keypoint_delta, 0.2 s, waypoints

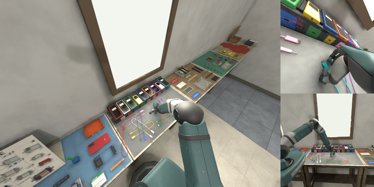R 144 825 476, 0 100 -1, -7 1 100, 17, tips 17 24 106, 17 69 108, 7 44 74. Base. Head 52 50. Camera 825, 0 77 64, 100 0 0

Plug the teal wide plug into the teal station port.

R500504499500501505501501496t500500500i500499500m500500500 B500500500
